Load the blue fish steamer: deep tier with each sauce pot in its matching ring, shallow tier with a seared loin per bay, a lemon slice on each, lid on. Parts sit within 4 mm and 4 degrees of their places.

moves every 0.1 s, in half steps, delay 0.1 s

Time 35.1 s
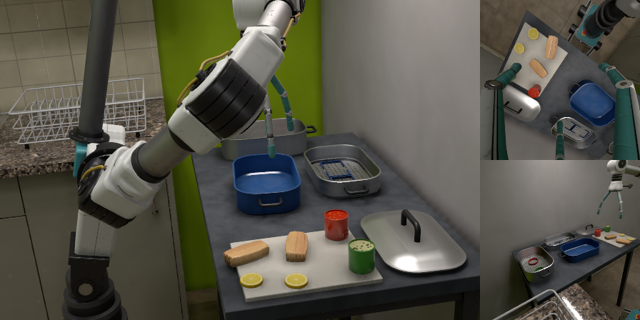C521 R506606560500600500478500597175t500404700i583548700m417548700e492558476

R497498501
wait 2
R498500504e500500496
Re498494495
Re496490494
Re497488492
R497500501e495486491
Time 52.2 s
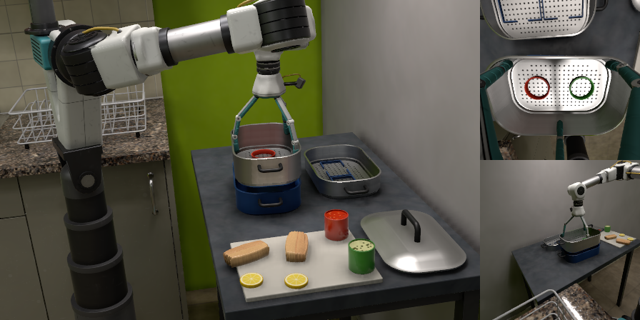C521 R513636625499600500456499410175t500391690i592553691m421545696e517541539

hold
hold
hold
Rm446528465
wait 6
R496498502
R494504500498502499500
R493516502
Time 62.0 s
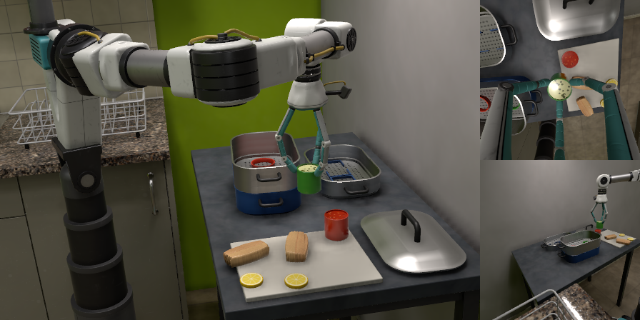C521 R532625566500600500448500415049t500470698i525515699m472515699e493548486

R434472623
R432484624e553466588
R435496624e552472595
R439516616e548480597
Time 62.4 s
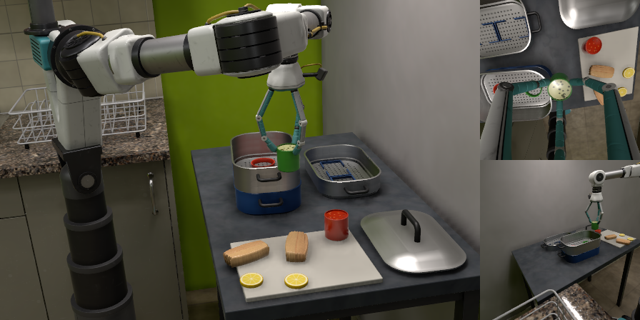C521 R520620589500600500448500415049t500470698i525515699m472515699e505539505

R444540605e544496593
R452562586e536506581
R462574565502500501500
R473568543
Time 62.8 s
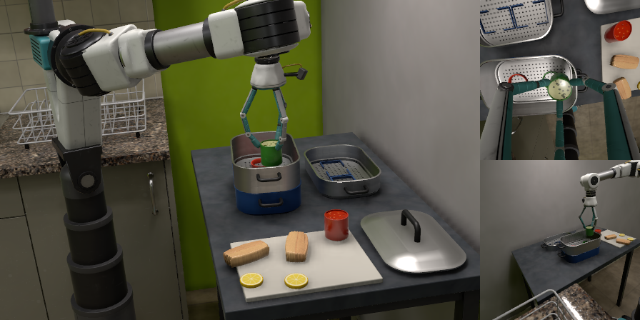C521 R512626604500600499448500415049t500470698i525515699m472515699e511538518

R483552525
R491534511
R495518503
hold
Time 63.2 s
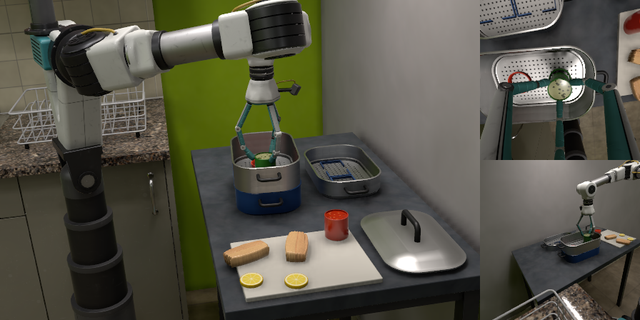C521 R509637610500600500448500415049t500470698i525515699m472515699e514542525

Ri487495496
R496498502
hold
hold
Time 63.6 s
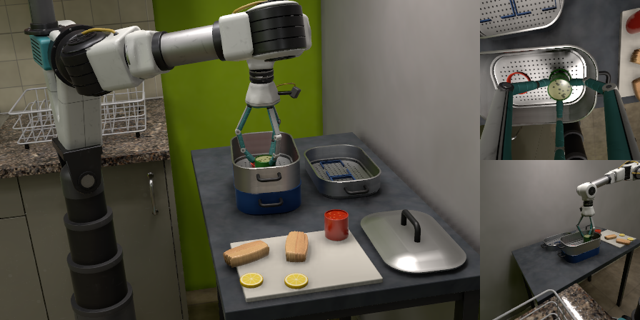C521 R509637610500600500448500415049t500470698i525515699m471515699e514542525

hold
R496498499
R493502499
R491514498
R493524499
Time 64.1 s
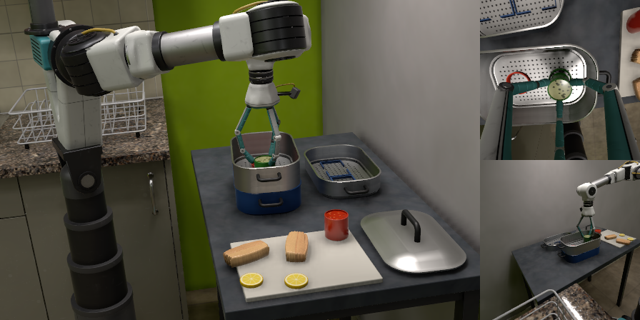C521 R509638610500600500448500415049t500470698i525515699m471515699e514542525

R494526500
R494522500t500507499i490496498m511494497
Rt500502499i496499499m504498499
R492510501t500499500i499501500m499500500
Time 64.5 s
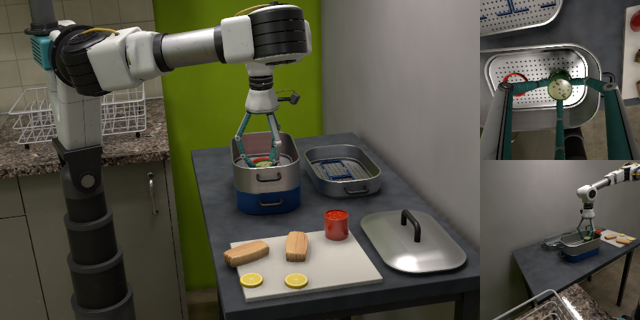C521 R509641610500600500448500415049t500470698i527515698m473516698e515544525

Rt500499500i500501500m497501501
Rt500499500i500501500
Rt500499500i500501500m497502500
Rt500495500i504503500m495503500
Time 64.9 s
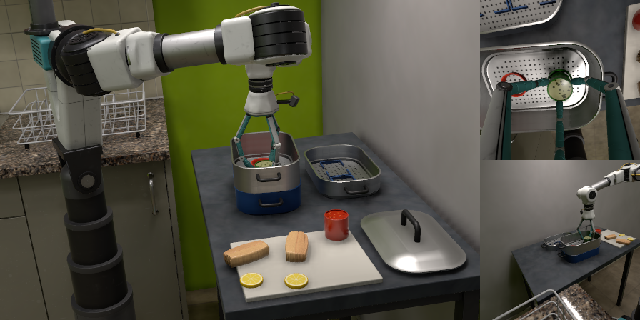C521 R508643610500600500448500415054t500467698i529516699m470516699e515544526

Rt500493501i507504501
Rt500494501
Ri503502500m499501500
R499494502m499501500
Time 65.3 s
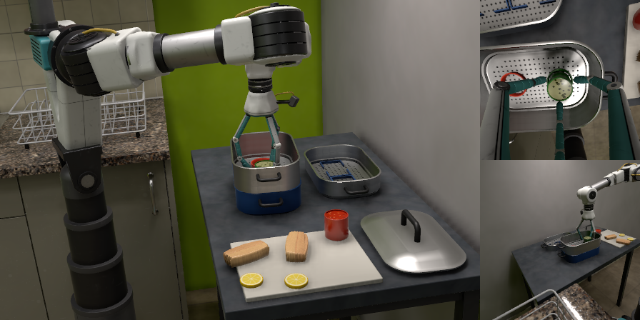C521 R508643610500600500448500415068t500460699i535520700m466519699e515544526

R499490502
R498478499
R500460497
R507442485t500498500i502501500m498502500
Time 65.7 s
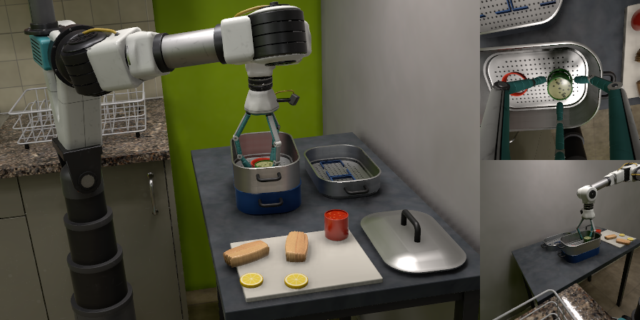C521 R508641610500600500448500415068t500459699i535521699m465520699e515544525

R521432470
R537438445e471480430
R553454424e464492413
R565474406
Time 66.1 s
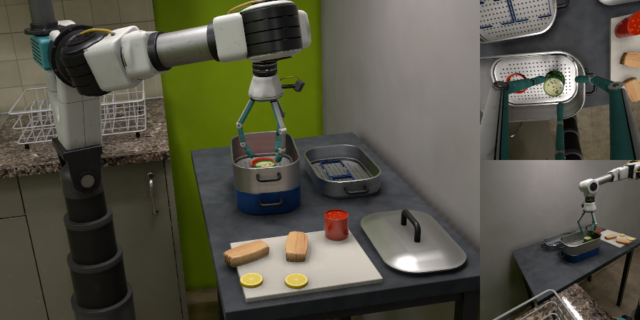C521 R513631604500600500448500415072t500458699i537522699m463521699e512541519

R572488395
R574500392
R574508392
R573520394
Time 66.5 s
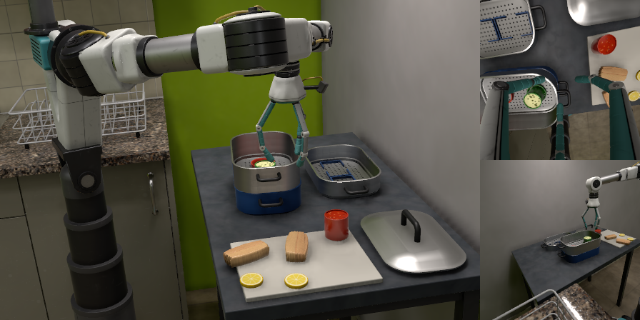C521 R526630585499600501448500415072t500458699i537522699m463521699e503544500

R572534396
R569544399e462526446
R567552402
R562552410
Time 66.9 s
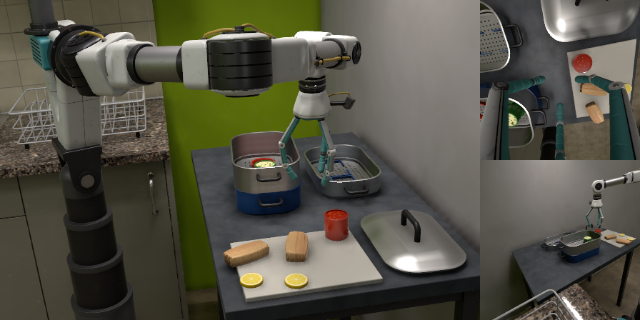C521 R537635569499600501448500415072t500458699i537522699m463521699e498548492

R551552423
R537544445
R520536467
R509524487
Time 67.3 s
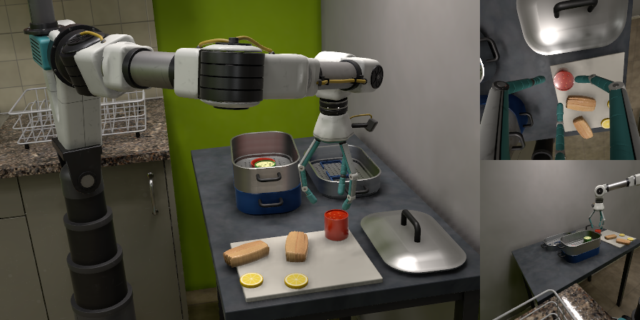C521 R546644557499600500448500415072t500458699i537522699m463521699e495552487

R501514496
R498506499
hold
hold
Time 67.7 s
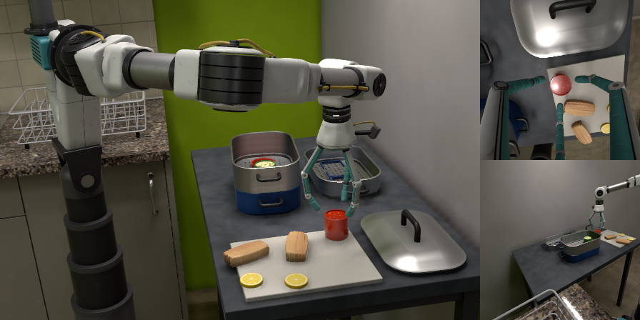C521 R547647556499600500448500415072t500458699i537522699m463521699e494553487

hold
R497502500
R497510500
R498524499
R499534502
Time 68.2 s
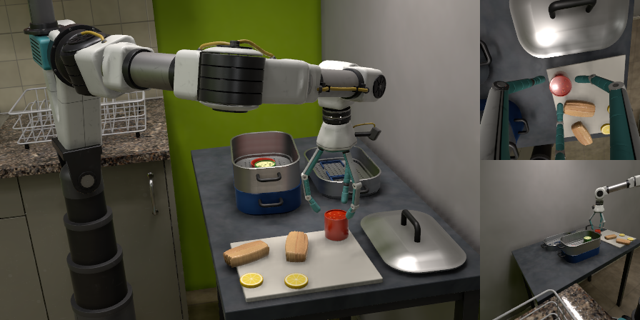C521 R547649556500600500448500415072t500458699i537522699m463521699e495553487

R497532500498502499500
R499522502t500503500i498499500m502499500
Rt500508500i493496500m507496500
R497504500t500512500i490494500m510494500
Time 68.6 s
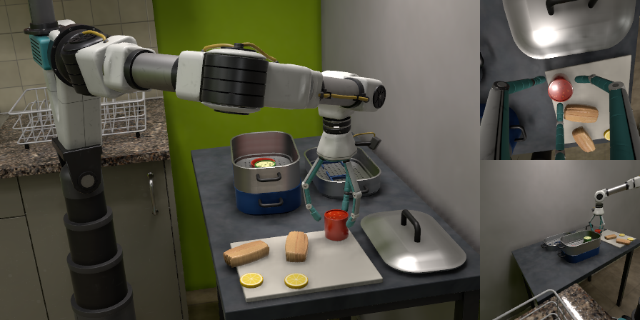C521 R547653556500600500447500415070t500459699i536521699m464521699e495554488

Rt500512500i490494500m510494500
Rt500505500i491495500m509495500
Ri499499500m501499500
Rt500506498i493496498m506496498
Rt500512497i487493497m512493497
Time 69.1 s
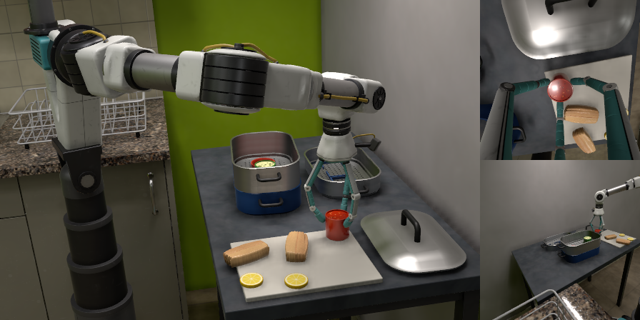C521 R547654555500600500447500415051t500469700i528516700m472516700e496554488

Rt500514497i484492496m516491496
R496496502t500512497i485491496
R496492502
R493480508
R490464518
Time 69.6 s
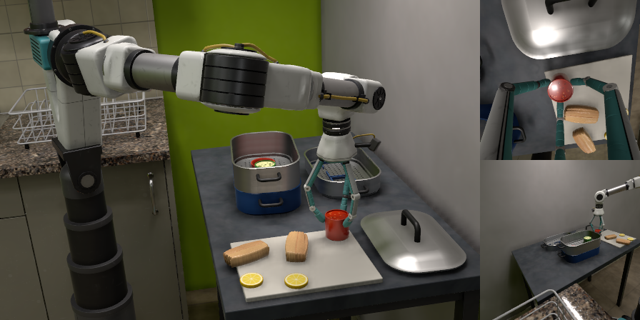C521 R547654556500600499447500415049t500471699i527516699m473516699e495554488

R480442538e503482505
R469424560e509472513
R460410579
R454406593
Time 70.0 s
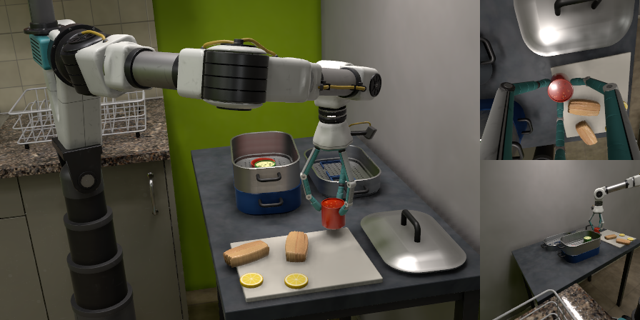C521 R545647560500600500447500415049t500471699i527516699m473516699e496552489

R452402599
R449404602
R447410605
R446422609e534458564
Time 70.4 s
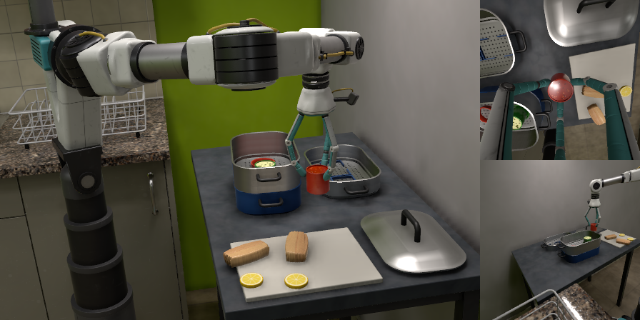C521 R538631576500600499447500415049t500471699i527516699m473516699e501546496

R443442615e537460574
R441462621e539464586
R438482626e540472595
R436494629e537476604
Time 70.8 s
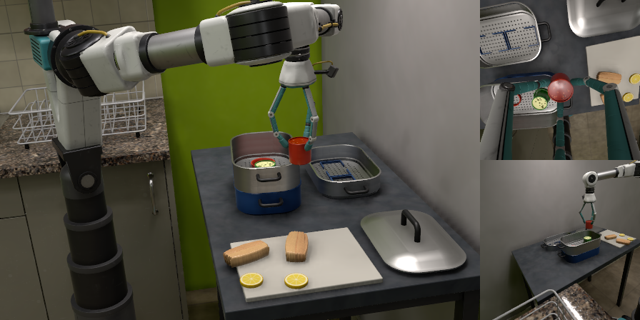C521 R529621594500600499447500415049t500471699i527516699m473516699e508539510

R436508629
R436522627
R439538622
R441550618
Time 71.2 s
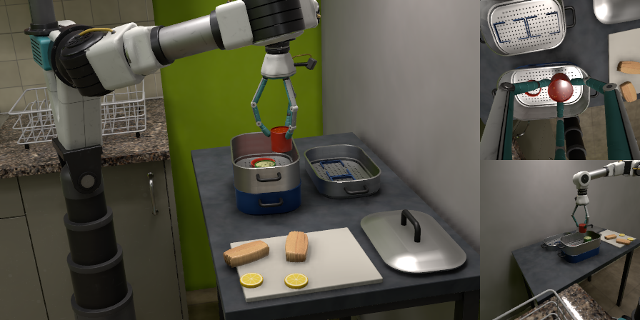C521 R519622616500600499447499415049t500471699i527516699m473516699e514535530

R446556609e516520609
R453556594e511522594
R463550571e507522572
R476538543e504520541
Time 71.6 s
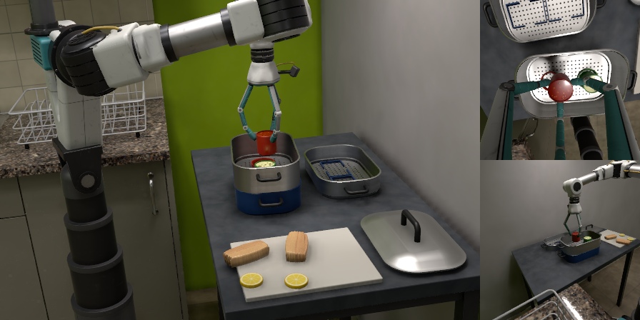C521 R510631634500600499447499415049t500471699i527516699m473516699e517538549

R487526521i484491496m515490496e503516518
R493514508e502510504
R496508502
hold
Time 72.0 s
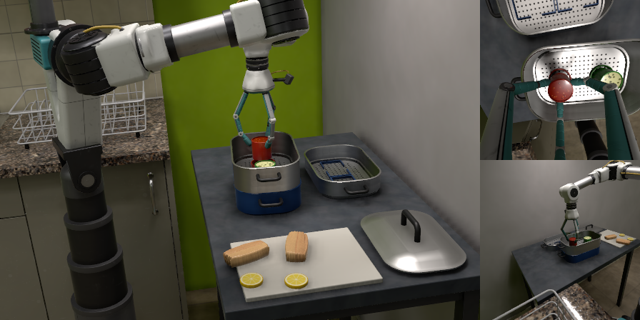C521 R508637640500600499447499415049t500471699i527516699m473516699e518540556

hold
R497496500
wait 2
R497500500
R497508500501498498500
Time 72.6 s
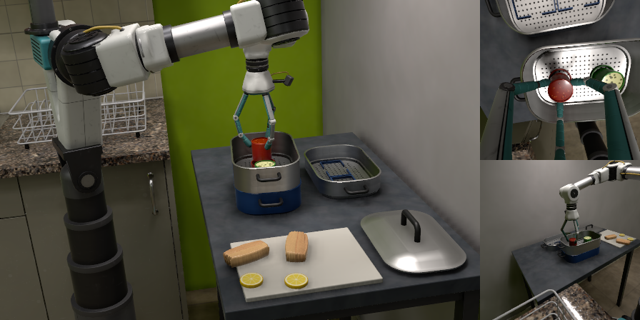C521 R507637640500600500447500415049t500471699i527516699m473516699e518540556

R497518500
R497526500
R499522502500500500500
R499516502t500508499i489493497m512493497
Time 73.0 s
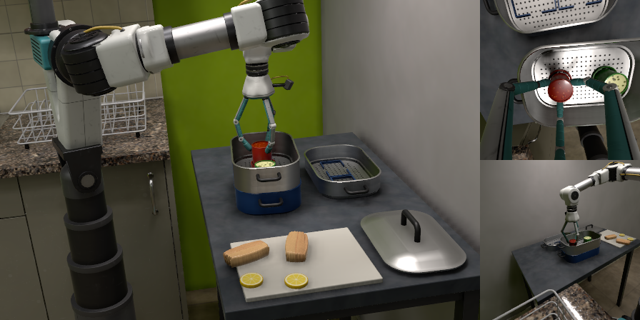C521 R508641640501600500448500415049t500471699i527516699m473516699e518542556

R499508502t500503499i496497499m504498499
R497504500t500499500i501500500m499500500
Rt500499500i501501500m499501500
Rt500499500i501501500m498501500
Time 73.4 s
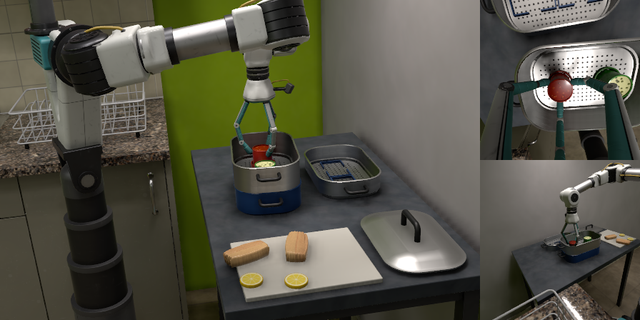C521 R508643640500600500448500415052t500469699i528517699m471517699e518543556

Rt500498500i502502500m498501500
Rt500494500i505503500m495503500
Rt500492500i506503500m495503500
hold
hold
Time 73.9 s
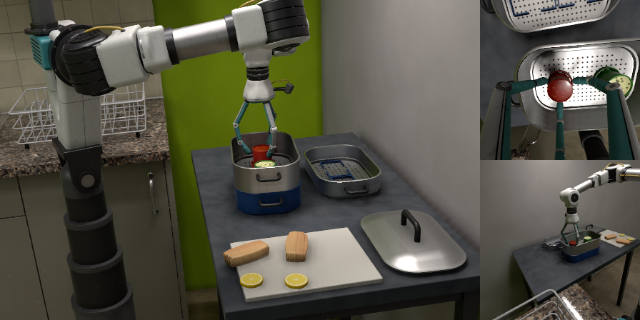C521 R508643640500600500448500415063t500463699i533520699m467519699e518543556

R496494502
R496486502
R496468502
R499450502
